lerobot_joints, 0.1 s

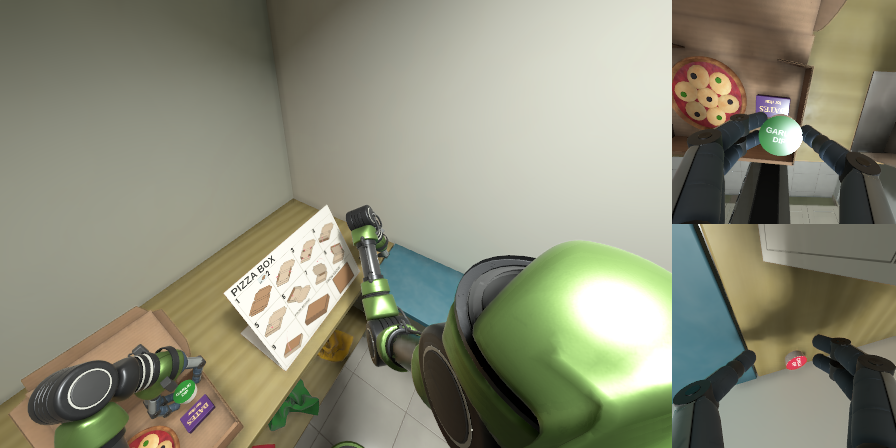R joints 24 23 91 -35 -113 -53, 578 -514 925, 40 -26 -88, 86 42 27, 62, tips 0 -40 145, 12 39 147, -12 39 147. L joints -1 2 134 41 -112 135, 429 149 989, 2 0 -100, 35 -94 1, 36, tips 0 25 145, 12 -26 146, -12 -30 146. Torso joints 620. Base. Head -33 41. Camera 105 -47 1634, 63 -40 -66, -54 -84 0
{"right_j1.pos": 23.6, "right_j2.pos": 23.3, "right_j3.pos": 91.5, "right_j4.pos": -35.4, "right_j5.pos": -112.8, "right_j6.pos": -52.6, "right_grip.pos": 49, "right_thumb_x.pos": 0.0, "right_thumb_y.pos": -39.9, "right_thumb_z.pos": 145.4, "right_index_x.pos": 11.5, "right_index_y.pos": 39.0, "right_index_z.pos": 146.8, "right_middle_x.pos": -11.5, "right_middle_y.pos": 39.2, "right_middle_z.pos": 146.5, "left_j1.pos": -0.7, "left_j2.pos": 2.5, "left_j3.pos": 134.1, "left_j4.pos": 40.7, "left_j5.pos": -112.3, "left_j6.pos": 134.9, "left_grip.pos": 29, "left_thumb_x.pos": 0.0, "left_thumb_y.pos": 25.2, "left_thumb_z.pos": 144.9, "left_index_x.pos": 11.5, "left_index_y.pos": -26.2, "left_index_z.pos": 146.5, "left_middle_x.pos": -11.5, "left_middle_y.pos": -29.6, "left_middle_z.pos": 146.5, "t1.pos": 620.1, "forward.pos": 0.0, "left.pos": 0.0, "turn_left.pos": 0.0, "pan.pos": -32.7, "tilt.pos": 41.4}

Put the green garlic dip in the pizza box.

{"right_j1.pos": 22.9, "right_j2.pos": 36.3, "right_j3.pos": 71.1, "right_j4.pos": -40.9, "right_j5.pos": -110.7, "right_j6.pos": -69.3, "right_grip.pos": 49, "right_thumb_x.pos": 0.0, "right_thumb_y.pos": -39.5, "right_thumb_z.pos": 145.5, "right_index_x.pos": 11.5, "right_index_y.pos": 38.7, "right_index_z.pos": 146.8, "right_middle_x.pos": -11.5, "right_middle_y.pos": 39.2, "right_middle_z.pos": 146.5, "left_j1.pos": 1.3, "left_j2.pos": -10.7, "left_j3.pos": 142.2, "left_j4.pos": 41.5, "left_j5.pos": -109.9, "left_j6.pos": 121.1, "left_grip.pos": 17, "left_thumb_x.pos": 0.0, "left_thumb_y.pos": 17.4, "left_thumb_z.pos": 143.1, "left_index_x.pos": 11.5, "left_index_y.pos": -17.9, "left_index_z.pos": 144.5, "left_middle_x.pos": -11.5, "left_middle_y.pos": -24.2, "left_middle_z.pos": 145.5, "t1.pos": 620.2, "forward.pos": 0.0, "left.pos": 0.0, "turn_left.pos": 0.0, "pan.pos": -32.7, "tilt.pos": 41.4}
